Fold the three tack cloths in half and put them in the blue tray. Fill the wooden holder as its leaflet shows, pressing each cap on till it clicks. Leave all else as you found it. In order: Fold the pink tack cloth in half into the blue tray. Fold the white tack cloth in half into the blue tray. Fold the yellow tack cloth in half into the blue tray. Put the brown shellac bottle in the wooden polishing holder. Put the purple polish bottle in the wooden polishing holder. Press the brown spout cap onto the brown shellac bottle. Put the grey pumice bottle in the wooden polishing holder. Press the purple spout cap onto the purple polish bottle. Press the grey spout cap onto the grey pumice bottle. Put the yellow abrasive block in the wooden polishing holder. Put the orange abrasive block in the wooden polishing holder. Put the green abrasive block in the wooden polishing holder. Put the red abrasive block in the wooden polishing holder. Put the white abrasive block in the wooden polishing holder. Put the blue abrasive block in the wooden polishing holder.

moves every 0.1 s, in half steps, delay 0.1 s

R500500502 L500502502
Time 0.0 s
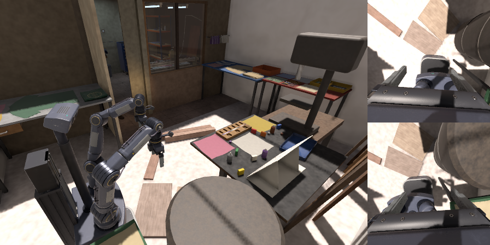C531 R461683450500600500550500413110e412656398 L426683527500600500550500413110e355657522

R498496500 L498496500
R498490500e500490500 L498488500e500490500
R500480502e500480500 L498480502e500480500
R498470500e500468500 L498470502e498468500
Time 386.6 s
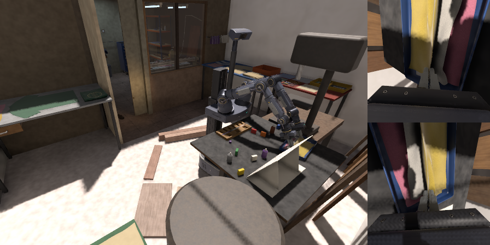C531 R712733542535585462558448438002e653628606 L747733573535586462442552563002e695629645

R483506519504502504500 L483506519504500504500
R487506513504502504500 L487504515
R489506513504500502500 L489504515504500502500
R491502509 L491502509
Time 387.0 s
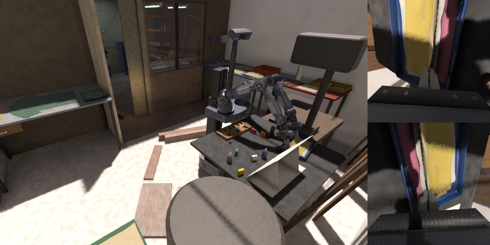C531 R709735545533587463559451436002e653627607 L744735577533587464441549564002e695628645

hold
R498498502
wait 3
L500498502
R500496502
hold
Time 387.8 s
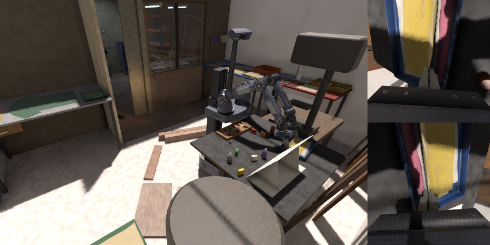C531 R708735546533588465559452436002e653626607 L743735578533588465441548565002e694628645

hold
hold
R496500504 L496498506
R494500508500500500507 L494498508500500500507
R494498508 L496498508
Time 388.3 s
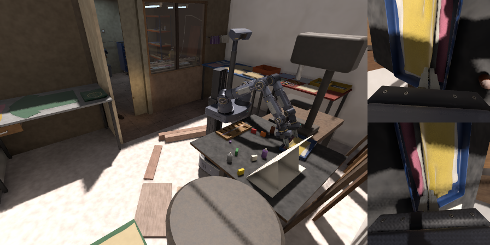C531 R708735547533588465559452436002e652626607 L742735578533588465441548565002e694627646

R498496504500500500515 L498498504500500500515
L498496502
R498496502
L498494504
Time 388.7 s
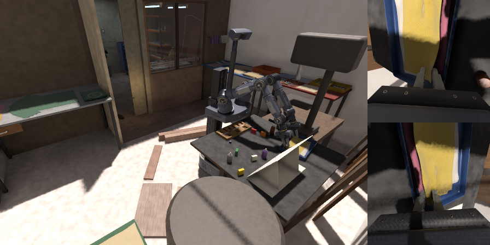C531 R708735547533588465559452436017e652625607 L742735579533588465441548565017e694627646

R496496504 L496494506
R496494506
R496492506 L496494504
R494486508 L493484510
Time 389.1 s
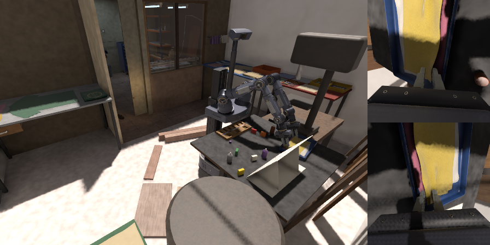C531 R707734548533588465559452436017e652624607 L742734579533588465441548565017e694626646

R489476511500500502500e499484516 L489474513500500502500
R485470515502500502500e497480520 L485472515502500502500
R487466517504500502508e491476517 L485468515504500502508
R483450519506500506500e483466519 L483450519508500506500
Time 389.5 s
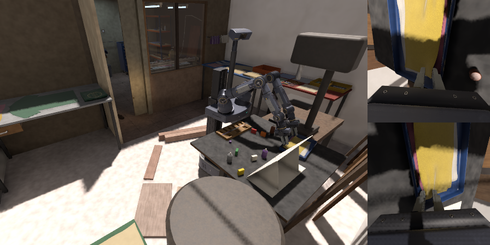C531 R705730550532588465560453435017e651621610 L740730581532588465440547565017e693622648

R482428525509500509516e476456527 L479426521509500509516
R480418527511500511500 L477418523511500511500
R480420525511500511500 L477420521511500511500
R487448515507500508500 L487448515508500506500
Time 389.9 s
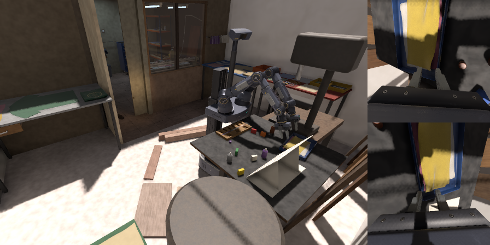C531 R702718554527592471562460433033e646612616 L736717585527592471438540568033e692613656

L494480506
hold
R498500500
R492498500500500500506 L494500504500500502506
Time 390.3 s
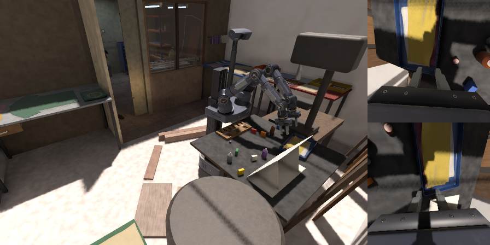C531 R700711556524594474564465431033e644609618 L734711587524593474437536569033e692609659

R463498480506502504500 L475500518506500506500
R433498456511504509512 L454502531511500511512
R415498443513504511500 L442502536513502511500
R413500443513504511518 L439502540515502513510
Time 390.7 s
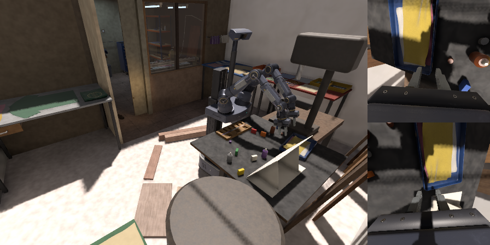C531 R691711550519596478564471429038e639608610 L728711591519596479435529571045e691607661

R413498445513504511500e475510452 L439502542515502513500
R415498447513504513506 L441502540513502513506
R415496445513504513500 L441502540513502513500
R417500445511504511500 L444502539515502513500
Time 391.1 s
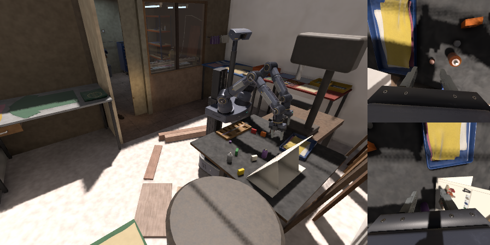C531 R676711539512598486564482425057e634610603 L717712598511598487435517574057e689605663

R431508456509502509500 L456508529511502511500e492500498
R450516467508502506500 L471514520508502506500
R460522471508502506500 L479520519506500506500
R462522474508502506503 L479520517506500504504
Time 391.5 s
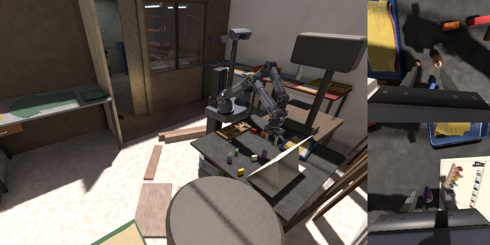C531 R661713529505600494563492423057e630614594 L708714604504600495435507575057e688604664

R462522474508502506500 L481520515506500504500
R463520476506502504500 L479516515506502504500
R477514485 L487510511
hold
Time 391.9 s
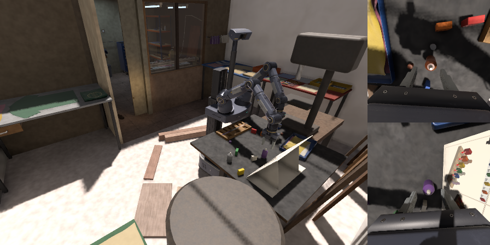C531 R653718523500600500562499421060e628621587 L703718607500600500435500576057e688605662

R500498504500500502500
hold
R500498502
hold
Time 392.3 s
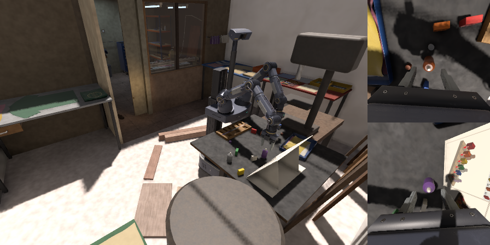C531 R652719523500600500562500421060e628621587 L703719607500600500435500576061e688605662

hold
R500518502500500500497 L500520504500500500497
R502538502500500500495 L500540504500500500494
R502546502e515528489 L500548504
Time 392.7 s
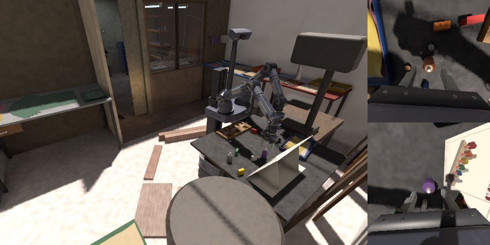C531 R652721523500600500562500421060e629622587 L703721607500600500435500576061e688606661

R502540502e514524493 L500540502500500500493
R500534504 L502536504
R500532504498500498496 L502534502
R500532502 L500532502
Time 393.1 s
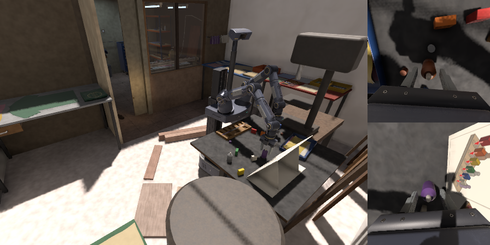C531 R653731523500600500562500422051e631627584 L703731607500600500435500576054e690612655

R500530502500500500500 L500528504
R500518504 L500518504
L500506502500500500497
hold
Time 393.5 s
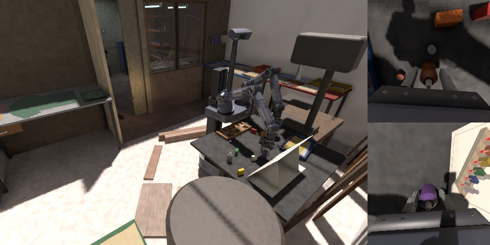C531 R653735523500600500562500422051e632630583 L703735607500600500435500576054e690614653

L500498502
hold
hold
hold
R500498502500500500494 L500498502500500500494
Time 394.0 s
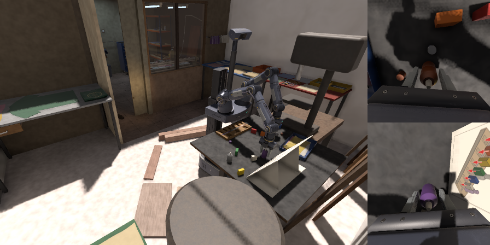C531 R653735523500600500562500422051e632630583 L703735607500600500435500576051e690614653

hold
L500498502498500500494
hold
R500498502500500500494 L500498502500500500494
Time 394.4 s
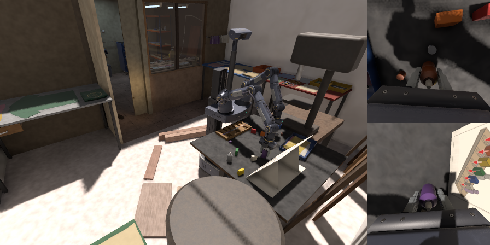C531 R653735523500600500562500422045e632630583 L703735607500600500435500576039e690614654

hold
R500498502500500500494
hold
L500498502500500500494
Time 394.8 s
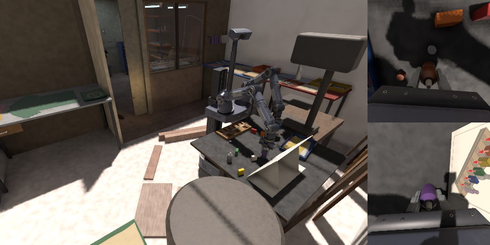C531 R653735523500600500562500422037e632630583 L703735607500600500435500576037e690614653

hold
R500498502498500500494
hold
R500498502500500500500
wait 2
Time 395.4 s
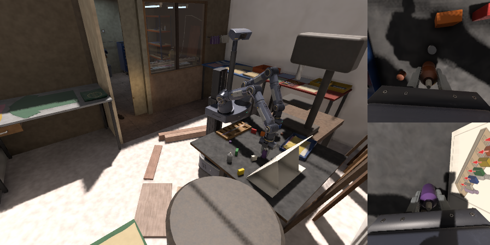C531 R653735523500600500562500422036e632630583 L703735607500600500435500576037e690614653

R500476502 L500482504
R498452504 L500464504
R498434506 L500452504
R493436512 L498448502
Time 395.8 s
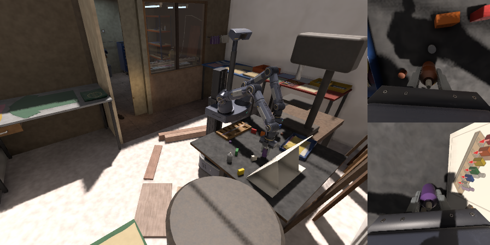C531 R653731523500600500562500422036e631627584 L703732607500600500435500576037e690612655

R480448527 L490448503
R465462544e484450533 L478452507
R454480557500502500500 L461466512500502500500
R452490565 L447480515
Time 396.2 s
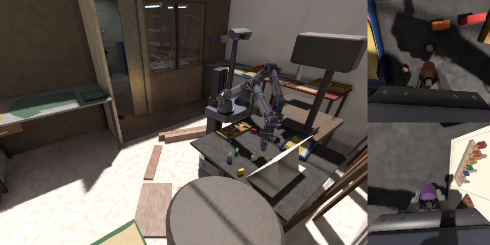C531 R648720529500600499562499421036e626614591 L700721608500600500435500576037e686605662

R450496567 L441492516500502500500e466484504
R446498569500502500500 L437498518500502500500e462486504
R444498571 L435500518500504500500e464488504
R443498573 L433498518e466490506
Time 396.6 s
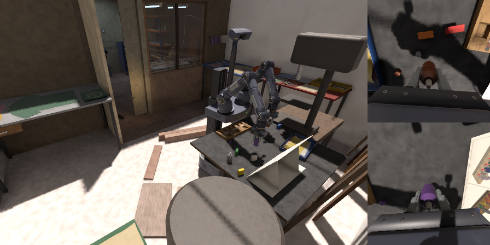C531 R637719543501600499561499420036e619605598 L688719611500600500436500577037e679602663

R445498573 L433498518500502502500e466490506
R445498573500502502500 L433498518500504502500e466492506
R444498571 L433498518e466492504
R446498571502502500500 L435498518500502500500
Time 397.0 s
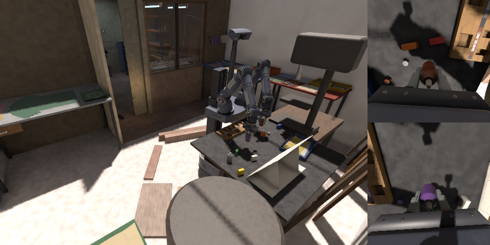C531 R625719557500600499560499420036e611597605 L674719614500600500439500579037e671600664

R446498571 L435500518500502500500
R448498569500502500500 L435500516498504500500
R448498569 L437498518
R448498567 L439498518500502500500
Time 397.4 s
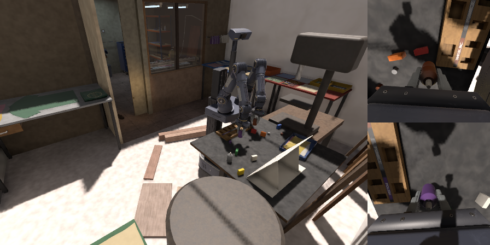C531 R614719572500600499559499419036e602592611 L660719617500600500440500580037e663598666

R452498563e470486528 L443498515500502500500
R454500559e472488526 L447502515500504500500
R458506556500502502500 L455512513
R463516548 L465524512
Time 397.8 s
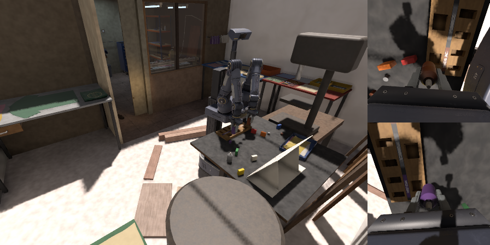C531 R605720583501600499559499419036e596590615 L649720620500600500441500581037e658598666

R476532531 L482534507
R489542513 L494536504
R498530504 L500522502
hold
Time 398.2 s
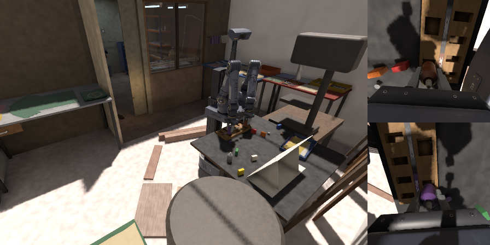C531 R599727589500600500558500419036e597592609 L644727621500600500442500581037e654602662

R502498504 L500498504
hold
hold
hold
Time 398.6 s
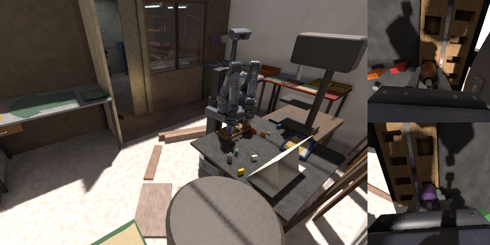C531 R599727589500600499558500419036e597593609 L644727621500600500442500581037e654602662

L502498502
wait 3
R502500504 L502502504
R502504506 L502504506
R502506504 L502506504
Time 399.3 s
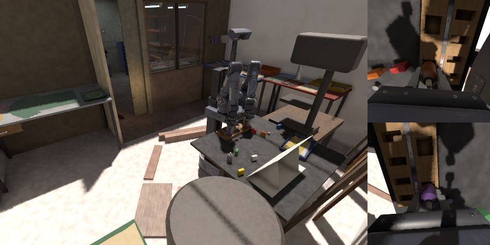C531 R600728590500600499558500419036e597593608 L645728621500600500442500581037e654602662

R502504502 L500506502
R502506502 L500508502
R500508504 L500508502
R500510504 L500510504
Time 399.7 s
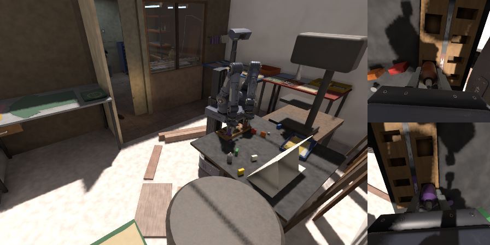C531 R600729590500600499558500419036e598594607 L645729621500600500442500581037e654603661

R500508502 L500510502
R500508502 L500510502
R500510502 L500508502
R500510502 L500510502
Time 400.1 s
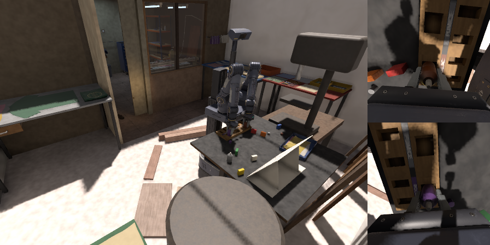C531 R600732590500600499558500419036e599596603 L645732621500600500442500581037e653605659

R500508502 L502510504
R500504502
L500500502
hold
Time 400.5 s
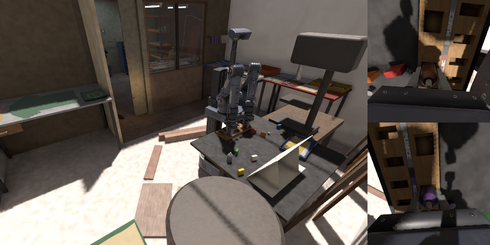C531 R600733590500600499558500419036e599597601 L645733621500600500442500581037e653606658

hold
R500500502500500500516 L500500502500500500516
hold
hold
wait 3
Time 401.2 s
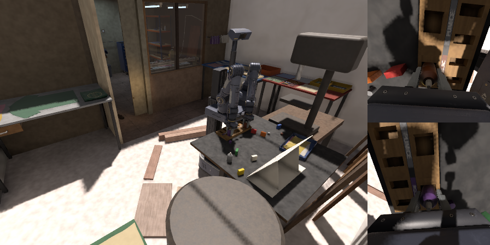C531 R600733589500600500558500419045e599597601 L645733621500600500442500581037e653606658

hold
hold
hold
hold
